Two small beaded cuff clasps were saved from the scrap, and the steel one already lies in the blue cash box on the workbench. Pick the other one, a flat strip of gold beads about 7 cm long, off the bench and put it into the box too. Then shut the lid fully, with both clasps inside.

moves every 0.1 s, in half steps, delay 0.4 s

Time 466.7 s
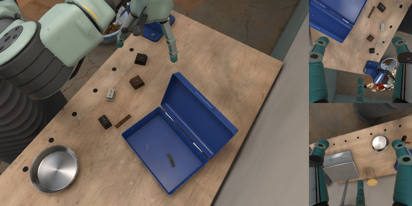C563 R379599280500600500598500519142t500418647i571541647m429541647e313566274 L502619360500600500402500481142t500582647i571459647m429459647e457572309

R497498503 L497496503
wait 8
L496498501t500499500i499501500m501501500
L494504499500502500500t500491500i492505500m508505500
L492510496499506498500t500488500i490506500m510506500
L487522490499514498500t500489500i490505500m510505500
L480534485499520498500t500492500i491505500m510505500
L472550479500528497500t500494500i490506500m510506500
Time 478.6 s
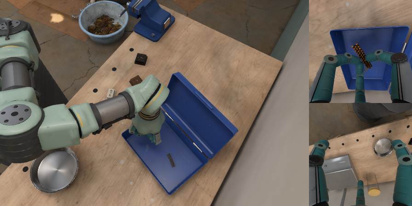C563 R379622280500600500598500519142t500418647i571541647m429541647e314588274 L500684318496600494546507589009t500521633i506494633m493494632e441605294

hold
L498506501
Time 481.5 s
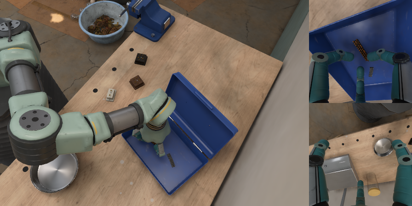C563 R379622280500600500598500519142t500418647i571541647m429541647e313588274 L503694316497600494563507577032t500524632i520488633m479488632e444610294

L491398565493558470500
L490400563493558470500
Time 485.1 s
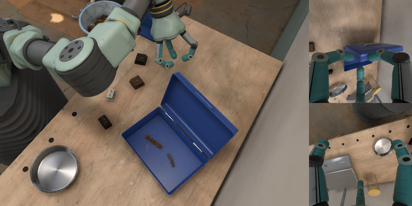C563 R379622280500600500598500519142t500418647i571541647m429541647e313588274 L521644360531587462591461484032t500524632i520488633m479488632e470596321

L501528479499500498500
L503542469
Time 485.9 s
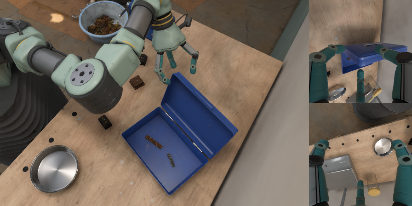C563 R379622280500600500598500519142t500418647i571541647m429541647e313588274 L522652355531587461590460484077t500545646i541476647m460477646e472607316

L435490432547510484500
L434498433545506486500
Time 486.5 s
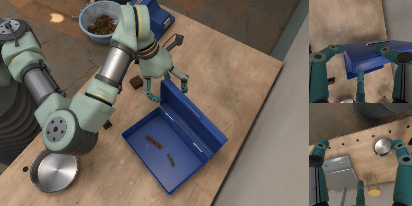C563 R378622280500600500598500519142t500418647i571541647m429541647e313588274 L514654342540590485583457464078t500547646i541476647m460477646e455626297

L442546446535492489500
L447554453534488487500
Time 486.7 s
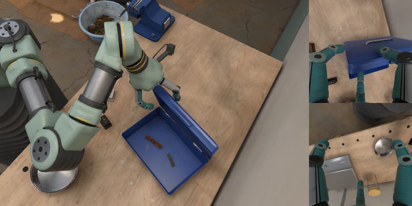C563 R378622280500600500598500519142t500418647i571541647m429541647e313588274 L508654336544590496581459458078t500547646i541476647m460477646e446635291

L451560457533486486500
L458560465527486485500
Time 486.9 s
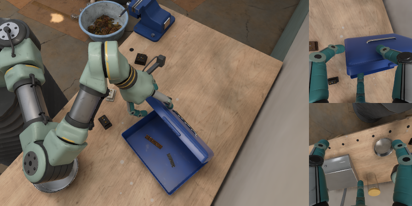C563 R379622280500600500598500519142t500418647i571541647m429541647e314588274 L504656331547588507579461454078t500547646i541476647m460477646e438646288

L465556474523486486500
L473548481518488487500
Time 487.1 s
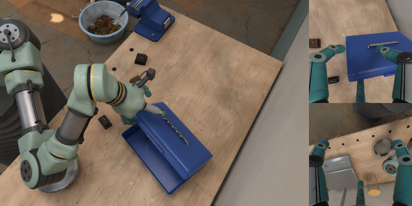C563 R379622280500600500598500519142t500418647i571541647m429541647e314588274 L499660327550585517579463451079t500547646i541476647m459476646e430659288

L478542487515488490500
L497498503500500500500m502502500
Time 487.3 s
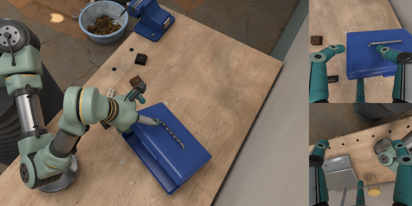C563 R379622280500600500598500519142t500418647i571541647m429541647e314588274 L495665324553581527580465451079t500547646i541476647m459476646e424671290

hold
Lm503502500
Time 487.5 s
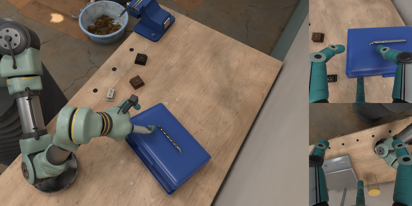C563 R379622280500600500598500519142t500418647i571541647m429541647e314588274 L492670321555576535580465451079t500547646i541476647m459476646e419681294

hold
hold
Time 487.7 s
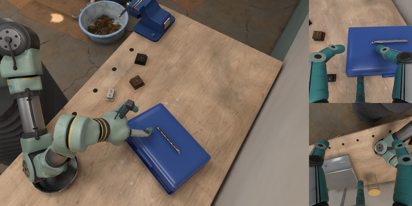C563 R379622280500600500598500519142t500418647i571541647m429541647e314588274 L491671321555574537580464452079t500547646i541476647m458476647e418684296

L498498501500500500500
Le491496495
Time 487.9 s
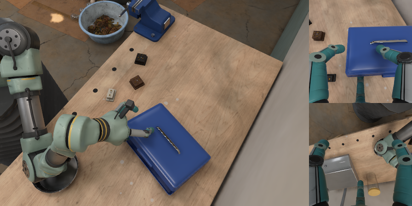C563 R379622280500600500598500519142t500418647i571541647m429541647e314588274 L491671320556574537580464452079t500547646i541476647m458476647e418684296

Lm503503500e485490492
Le477484488
hold
L496494501
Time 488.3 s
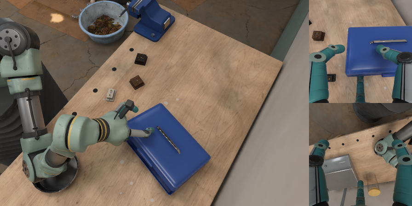C563 R379622280500600500598500519142t500418647i571541647m429541647e314588274 L491671320556574537580464452079t500547646i541476647m459476647e418684296

hold
hold
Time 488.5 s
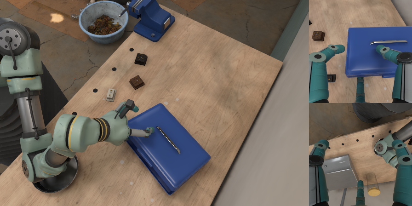C563 R379622281500600500598500519142t500418647i571541647m429541647e314588274 L491671320556574537580464452079t500547646i541476647m459476647e417683295

hold
Le486492493
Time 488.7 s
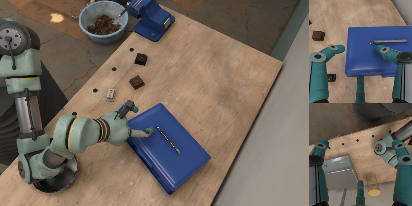C563 R379622280500600500598500519142t500418647i571541647m429541647e314588274 L491671320556574537580464452078t500547646i541476647m459476647e415682294

Le470476483
Lm502502499e454460473
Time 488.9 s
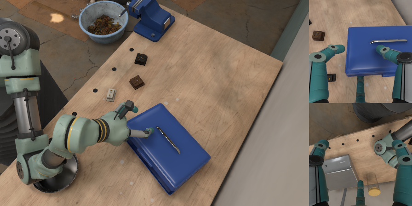C563 R378622280500600500598500519142t500418647i571541647m429541647e314588274 L491671320556574537580464452078t500547646i541476647m460476647e415682294

Le449450470
Le446442470
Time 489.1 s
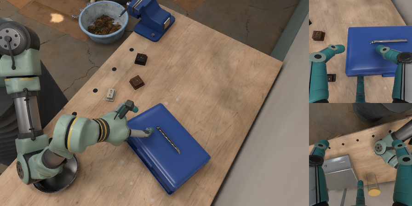C563 R379622280500600500598500519142t500418647i571541647m429541647e314588274 L491671320556574537580464452078t500547646i541476647m460477647e415682294

L498496501e447438471
Lm501502500e449432473
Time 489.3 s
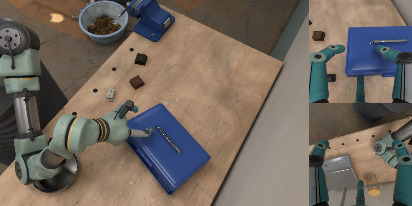C563 R379622280500600500598500519142t500418647i571541647m429541647e314588274 L491671320556574537580464452078t500547646i541476647m460477647e414680293

Le450428474
Le461440481
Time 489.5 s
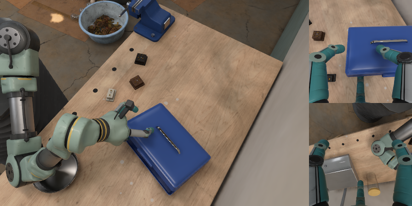C563 R379622280500600500598500519142t500418647i571541647m429541647e314588274 L491671320556574537580464452078t500547646i541476647m460477646e409676291

hold
hold
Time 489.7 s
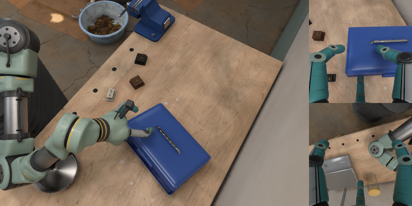C563 R379622280500600500598500519142t500418647i571541647m429541647e314588274 L491671320556574537580464452078t500547646i541476647m460477646e405671288

hold
hold
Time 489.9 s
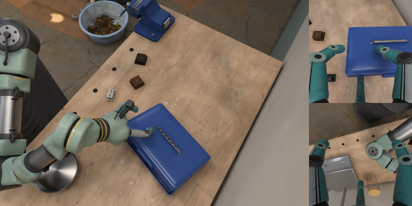C563 R379622280500600500598500519142t500418647i571541647m429541647e314588274 L491671320556574537580464452078t500547646i541476647m459477646e401665286

L498498501m502502500
R497492503
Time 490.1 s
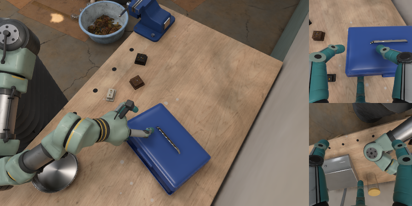C563 R379622280500600500598500519142t500418647i571541647m429541647e314588274 L491671320556574537580464452078t500547646i541476647m459477647e399661285

R497486503e500490500 Le495498504
R497476503e500480500 L497498503e495496507
R497466503e500470497 Le492496509
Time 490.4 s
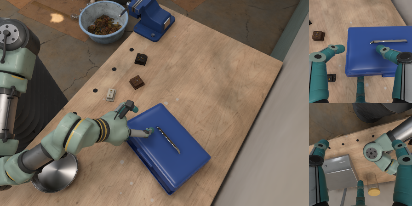C563 R379622280500600500598500519142t500418647i571541647m429541647e314588274 L491671320556574537580464452078t500547646i541476647m459477647e398660285

R497460503e500462497 Le493498514
R497454503e500458497 Le493496516
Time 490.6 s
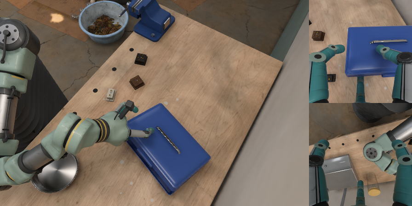C563 R379621280500600500598500519142t500418647i571541647m429541647e314588274 L491671320556574537580464452078t500547646i541476647m459477647e398660285

R498450501e502452499 Le491494518
R498446501e502452499 Le491492518
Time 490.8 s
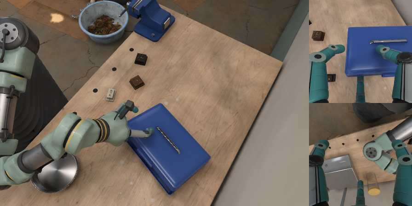C563 R379619280500600500598500519142t500418647i571541647m429541647e314587274 L491671320556574537580464452078t500547646i541476647m459476647e398660285

R500446503e502450499 Le493492519
R498448504e502452499 Le493492519
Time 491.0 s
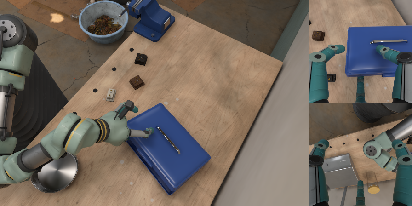C563 R378616280500600500598500519142t500418647i571541647m429541647e314584274 L491671320556574537580464452078t500547646i541476647m459477647e398660286

R498452504e500454497 L498496501e493492519
R497458503e500460497 Le494492518
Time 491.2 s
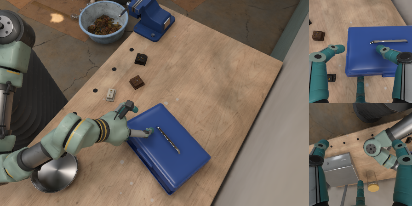C563 R378612280500600500598500519142t500418647i571541647m429541647e314580274 L491671320556574537580464452078t500547646i541476647m459477647e397659287

R497464503e500468497 Le494492515
R496474501e500478497 Lm503501499
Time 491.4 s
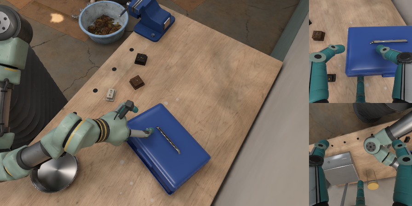C563 R379608280500600500598500519142t500418647i571541647m429541647e314575274 L491671320556574537580464452078t500547646i541476647m459477647e396658289

R497482503
hold
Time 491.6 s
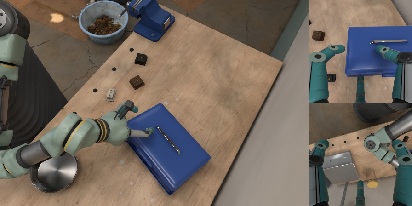C563 R379604281500600500598500519142t500418647i571541647m429541647e314571274 L491671320556574537580464452078t500547646i541476647m459477647e396658290

Lm502502500
hold
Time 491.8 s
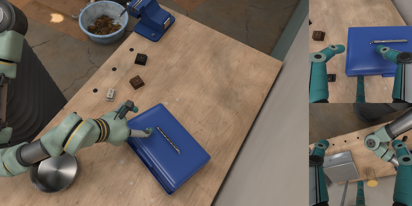C563 R379601280500600500598500519142t500418647i571541647m429541647e314568274 L491671320556574537580464452078t500547646i541476647m459477647e395657292

hold
L497496503500494500500
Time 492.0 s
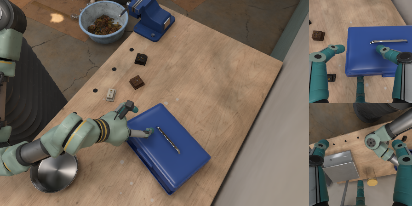C563 R379600280500600500598500519142t500418647i571541647m429541647e314566274 L491671320556574537580464452078t500547646i541476647m460476646e395657293

R497498503 L494500502502488499500m502502500e506514508
L491506502504476499500e512524511
L487512503507466499500e515524511
L486516502507460499500
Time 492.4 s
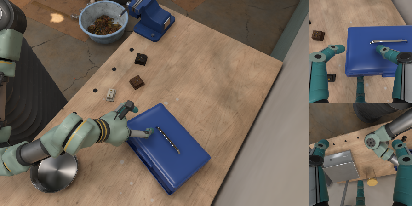C563 R379600280500600500598500519142t500418647i571541647m429541647e314566274 L491671320556574537580464452078t500547646i541476647m460476646e395657293

L486516502507456496500m501502500
L483516498506456498500
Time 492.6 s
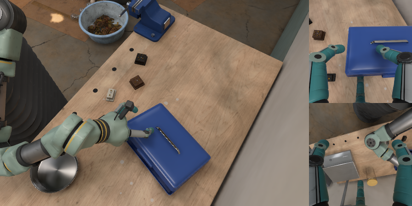C563 R379600280500600500598500519142t500418647i571541647m429541647e314566274 L491671320555574539581464454078t500547646i541476647m460476646e395657293

L479514497506456498500
L477508491502462499500
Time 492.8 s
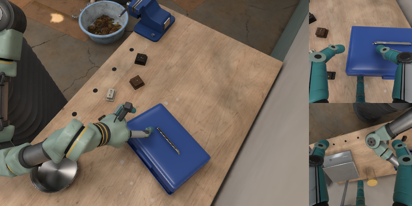C563 R379600280500600500598500519142t500418647i571541647m429541647e314566274 L490673321552573545584464460078t500547646i541476647m460476647e396660294

L474504488502468499500
L473502486500474500500
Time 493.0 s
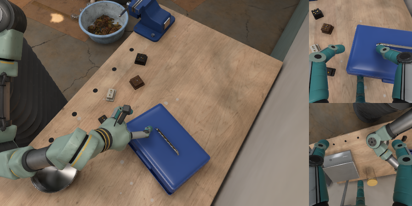C563 R379600280500600500598500519142t500418647i571541647m429541647e314566274 L489674321546571552588464470078t500547646i541476647m460476647e398660294

L472504485500480500500
L473500483498484501500
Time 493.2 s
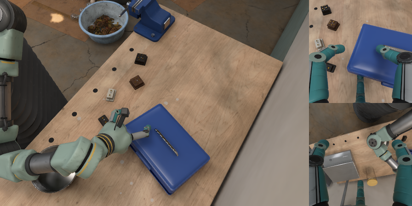C563 R379600280500600500598500519142t500418647i571541647m429541647e314566274 L487676321540570559591464481078t500547646i541476647m459477647e399660294

L475494482498490501500
L481476480498494501500m500499500
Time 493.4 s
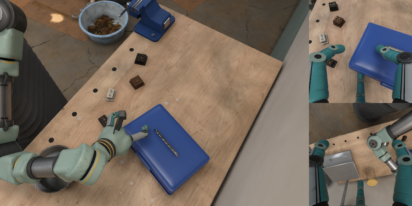C563 R379600280500600500598500519142t500418647i571541647m429541647e314566274 L485677320534569563593464490078t500547646i541476647m459477647e400659293

L485456476
L492430475500498500500m499499500
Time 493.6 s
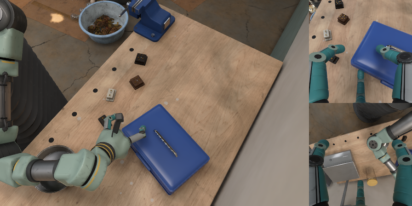C563 R379600280500600500598500519142t500418647i571541647m429541647e314566274 L483677318530569566593464496079t500547646i541476647m459477647e400658293

L498414473
L505400475
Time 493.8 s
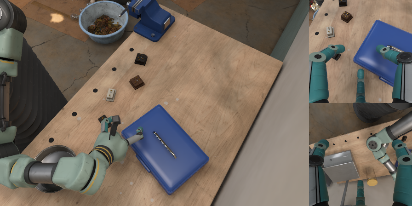C563 R379600280500600500598500519142t500418647i571541647m429541647e314566274 L481677317527569567593464499077t500547646i541476647m460478647e399656292

L511394475
L512408483
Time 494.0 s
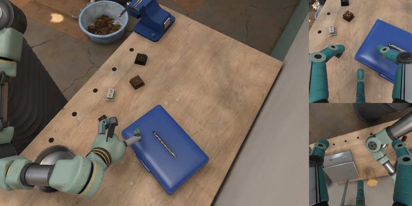C563 R379600280500600500598500519142t500418647i571541647m429541647e314566274 L480675315526570567593464501078t500547646i541476647m460477647e398654291

L508430488
L503460495
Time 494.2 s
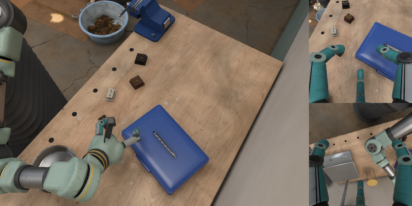C563 R379600280500600500598500519142t500418647i571541647m429541647e314566274 L479668313526570567593464501078t500547646i541476647m460477647e399649288

hold
hold
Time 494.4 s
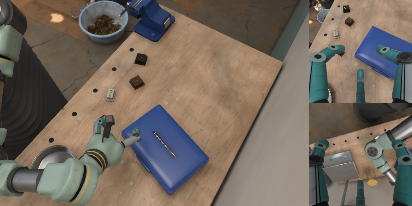C563 R379600280500600500598500519142t500418647i571541647m429541647e314566274 L480660310526570567593464501078t500547646i541476647m460477647e400642286

hold
hold
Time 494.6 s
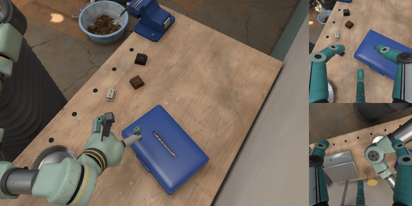C563 R379600280500600500598500519142t500418647i571541647m429541647e314566274 L481653309526570567593464501078t500547646i541476647m460477647e402636284

hold
hold
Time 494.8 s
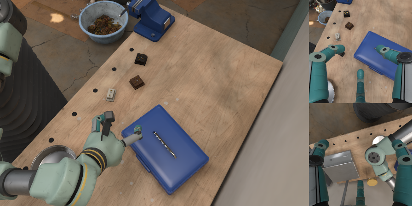C563 R379600280500600500598500519142t500418647i571541647m429541647e314566274 L482651308526570567593464501078t500547646i541476647m460477647e402635283

hold
hold
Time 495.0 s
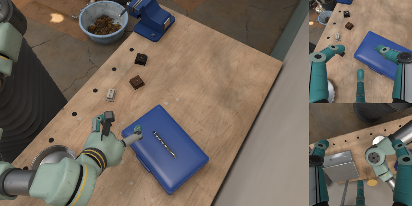C563 R379600280500600500598500519142t500418647i571541647m429541647e314566274 L482651308526570567593464501078t500547646i541476647m460477647e402635283

hold
hold
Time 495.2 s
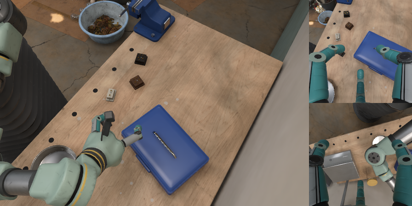C563 R379600280500600500598500519142t500418647i571541647m429541647e314566274 L482651308526569567593464501078t500547646i541476647m460477647e402635284

hold
hold
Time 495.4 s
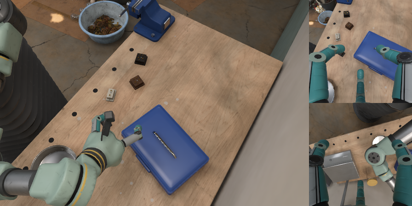C563 R379600280500600500598500519142t500418647i571541647m429541647e314566274 L482651308526569567593464501078t500547646i541476647m460477647e402635284

hold
